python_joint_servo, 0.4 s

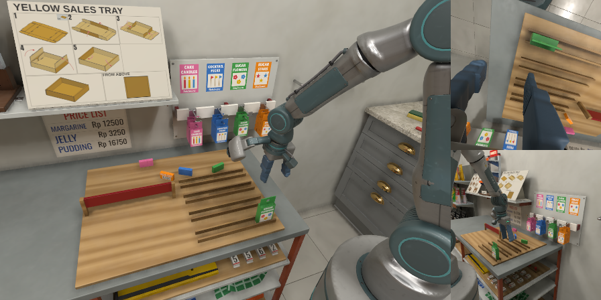R joints -12 15 128 -6 30 26, 459 77 955, 13 -2 -99, 17 99 0, 68. Torso joints 168. Base. Camera -17 554 1507, 69 -44 -57, -49 -87 7
arm.servo_j([-0.207, 0.262, 2.227, -0.100, 0.525, 0.458])
arm.gripper.move(0.068)
torso.move(0.168)
base.move(0.000, 0.000, 0.000)

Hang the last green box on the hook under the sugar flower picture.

arm.servo_j([-0.392, 0.180, 2.363, -0.118, 0.496, 0.662])
